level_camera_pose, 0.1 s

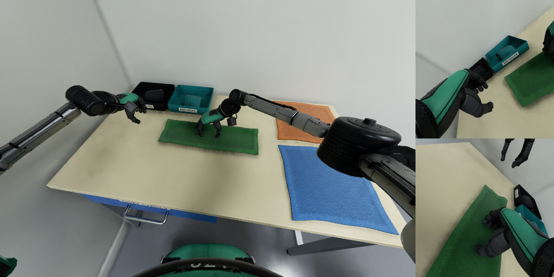R 6 501 456, -1 100 0, -98 -1 17, 55, tips 15 12 125, 21 82 125, 4 82 126, -12 83 122, -28 85 110. L -268 391 457, 2 98 22, -18 22 -96, 36, tips 15 -22 124, 21 -72 125, 4 -72 125, -13 -72 121, -27 -74 109. Base. Head 0 44. Camera 1327, 0 76 65, 100 0 0
R502625364499600500402499517055t500500500i500500500m500500500r500500500l500500500 L433598364502598522482522404036t500500500i500500500m500500500r500500500l500500500 B500500500 E500500

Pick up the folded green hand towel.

R502626364499600500402499517056 Ll500500499
